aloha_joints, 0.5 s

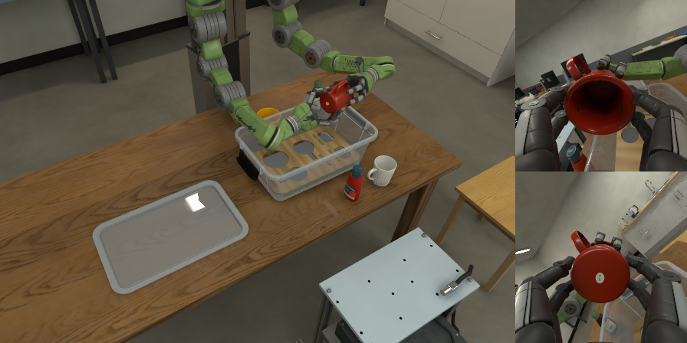R joints 15 2 64 37 138 -117 101, 582 -75 1076, 14 98 14, 68 1 -74, 71, tips 19 -44 146, 18 43 147, -18 42 147, -18 -43 147. L joints 3 10 57 42 129 -113 33, 582 -27 1078, 0 -100 1, -92 -1 -39, 68, tips 18 42 146, 18 -42 146, -18 -43 146, -18 40 146. Torso joints 625. Base. Camera 1259 -1037 1939, -51 47 -72, 68 73 0
[0.054, 0.176, 0.993, 0.732, 2.245, -1.976, 0.580, 0.54, 0.018, 0.042, 0.146, 0.018, -0.042, 0.146, -0.018, -0.043, 0.146, -0.018, 0.040, 0.146, 0.261, 0.041, 1.115, 0.649, 2.412, -2.035, 1.765, 0.56, 0.019, -0.044, 0.146, 0.018, 0.043, 0.147, -0.018, 0.042, 0.147, -0.018, -0.043, 0.147, 0.625, 0.000, 0.000, 0.000]

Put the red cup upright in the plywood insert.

[0.090, 0.172, 1.034, 0.730, 2.237, -2.055, 0.703, 0.43, 0.018, 0.028, 0.144, 0.018, -0.016, 0.141, -0.018, -0.017, 0.142, -0.018, 0.015, 0.141, 0.330, 0.048, 1.109, 0.643, 2.453, -2.082, 1.799, 0.90, 0.019, -0.067, 0.147, 0.018, 0.067, 0.147, -0.018, 0.067, 0.147, -0.018, -0.067, 0.147, 0.625, 0.000, 0.000, 0.000]
